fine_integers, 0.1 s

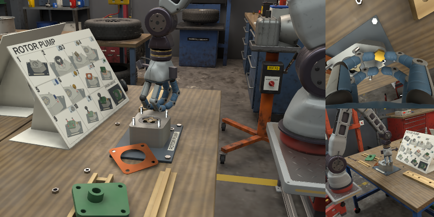R 720 -40 70, 1 0 -100, -48 -88 0, 18, tips 19 -17 131, 18 17 131, -18 11 129, -18 -11 129. Base. Camera 554 849 405, 16 -92 -34, -98 -18 1
71960,-4044,7007,30453,-7712,167,1822,1883,-1688,13088,1842,1733,13102,-1842,1062,12878,-1842,-1060,12870,0,0,0

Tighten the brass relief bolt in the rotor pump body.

72137,-3612,7178,29467,-10827,170,1555,1884,-1512,13031,1842,1639,13154,-1842,903,12823,-1842,-902,12814,-1,1,0
